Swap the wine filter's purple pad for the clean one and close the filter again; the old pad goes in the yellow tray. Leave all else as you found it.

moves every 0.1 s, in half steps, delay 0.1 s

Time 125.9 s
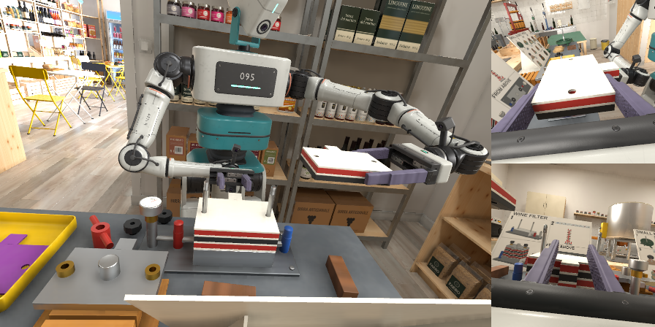C523 R502567379507467406400501492052e423584430 L567550377402517493493500600110e618523453

R444448492e445476491
R422458482e422464490
R408466471e409452493
R406472460e409442495
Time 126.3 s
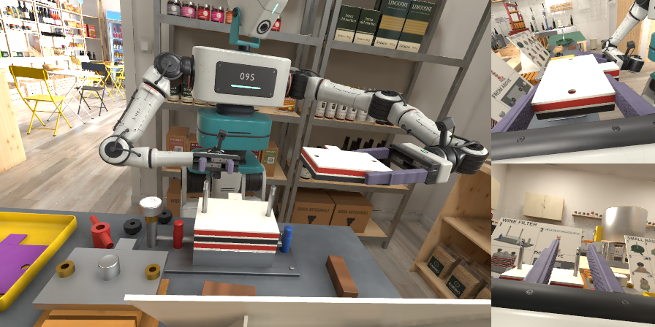C523 R486558375508467406400500492052e406576428 L567550377402517493493500600110e618523453

R420478455504502499500e423442498
R440486455515502499500e443450498
R458496455524502501500e458456495
R471502455530502502500e471462490
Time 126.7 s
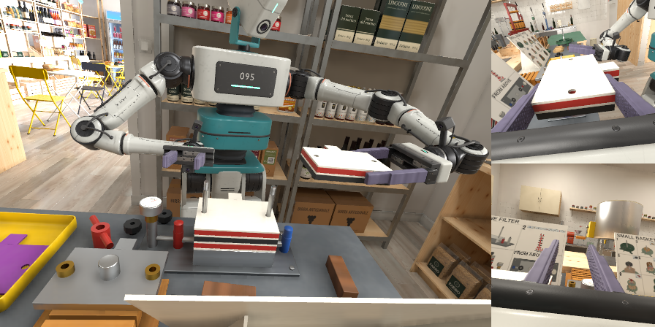C523 R471555364507477403400501493052e392564428 L567550377402517493493500600110e618523453

R478504448535502501500
R482506439538502502500
R486508442538502502500
R485508452536500501500
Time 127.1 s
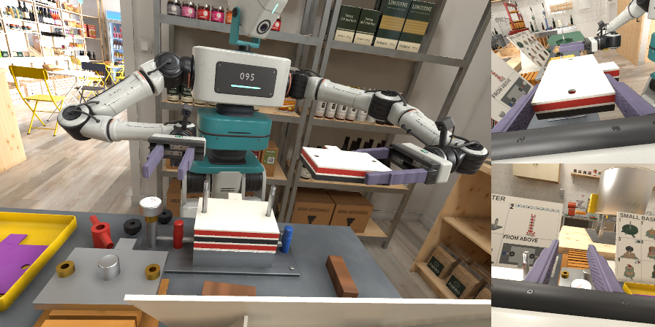C523 R467555353506501400400501494052e389558425 L567550377402517493493500600110e618523453

R485508466536500501500
R486508481539500500500
R488508489538502502500
R488508491538502502500
